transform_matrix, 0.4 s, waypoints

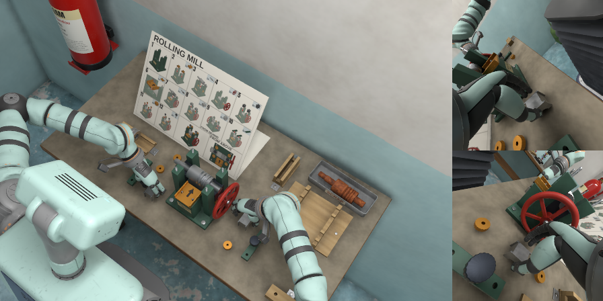R 472 -161 39, -1 0 -100, 1 100 0, 48, tips 13 9 105, 18 69 105, 4 69 106. L 381 118 38, 0 0 -100, -1 100 0, 36, tips 13 -15 105, 18 -63 105, 3 -64 105. Base. Camera 16 -444 1335, 40 31 -86, 60 -80 -1
right matrix: -1.000 0.005 -0.009 0.472 0.005 1.000 0.003 -0.161 0.009 0.003 -1.000 0.039; gripper: 0.048; thumb: 0.013 0.009 0.105; index: 0.018 0.069 0.105; middle: 0.004 0.069 0.106
left matrix: -1.000 -0.011 -0.001 0.381 -0.011 1.000 -0.002 0.118 0.001 -0.002 -1.000 0.038; gripper: 0.036; thumb: 0.013 -0.015 0.105; index: 0.018 -0.063 0.105; middle: 0.003 -0.064 0.105
base: 0.000 0.000 0.000

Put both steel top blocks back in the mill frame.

right matrix: -1.000 0.007 -0.005 0.472 0.008 1.000 0.000 -0.161 0.005 0.000 -1.000 0.031
left matrix: -1.000 -0.009 -0.001 0.381 -0.009 1.000 0.000 0.118 0.001 0.000 -1.000 0.032; index: 0.018 -0.064 0.105
base: 0.001 0.000 0.000
